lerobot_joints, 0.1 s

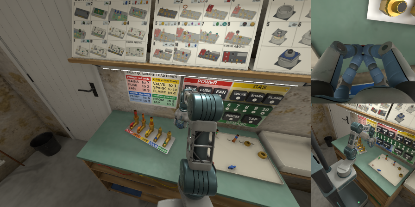R joints -21 15 21 102 0 56 -25, 601 104 101, 1 0 -100, 85 52 1, 7, tips 0 -13 158, 13 0 158, 0 13 158, -13 0 158. Torso joints 549. Base. Camera 25 179 734, 78 15 -61, 19 -98 0
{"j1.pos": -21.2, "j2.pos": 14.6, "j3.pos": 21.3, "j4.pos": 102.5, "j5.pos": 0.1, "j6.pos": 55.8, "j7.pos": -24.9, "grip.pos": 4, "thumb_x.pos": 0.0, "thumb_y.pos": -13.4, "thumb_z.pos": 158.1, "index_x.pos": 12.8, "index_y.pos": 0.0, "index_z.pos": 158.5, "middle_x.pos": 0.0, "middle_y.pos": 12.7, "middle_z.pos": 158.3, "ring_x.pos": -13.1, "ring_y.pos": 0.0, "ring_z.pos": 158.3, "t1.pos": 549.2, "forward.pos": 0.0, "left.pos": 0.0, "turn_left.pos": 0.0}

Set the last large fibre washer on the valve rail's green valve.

{"j1.pos": -25.6, "j2.pos": 14.8, "j3.pos": 15.0, "j4.pos": 106.2, "j5.pos": 0.3, "j6.pos": 58.9, "j7.pos": -17.8, "grip.pos": 0, "thumb_x.pos": 0.0, "thumb_y.pos": 3.5, "thumb_z.pos": 148.2, "index_x.pos": -12.1, "index_y.pos": 0.0, "index_z.pos": 142.6, "middle_x.pos": 0.0, "middle_y.pos": -11.4, "middle_z.pos": 142.6, "ring_x.pos": 11.8, "ring_y.pos": 0.0, "ring_z.pos": 143.2, "t1.pos": 549.1, "forward.pos": 0.0, "left.pos": 0.0, "turn_left.pos": 0.0}
